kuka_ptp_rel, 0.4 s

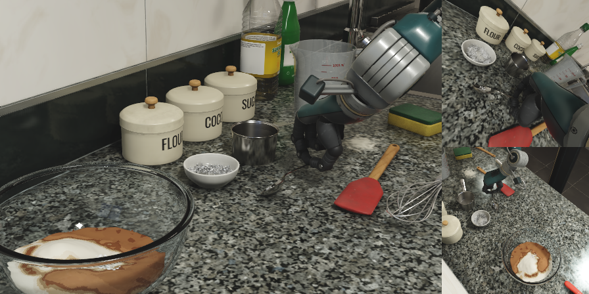R joints 94 83 -119 112 41 -83 117, 426 -489 28, 2 -8 -100, 24 -97 8, 0, tips 18 38 105, 19 53 109, 6 44 66, -10 42 59, -21 41 53. Torso joints 749. Camera 747 263 391, -21 -90 -38, -98 22 2

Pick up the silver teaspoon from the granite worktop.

PTP_REL {A1 1.75, A2 1.42, A3 2.45, A4 1.38, A5 1.42, A6 -2.71, A7 -3.05}
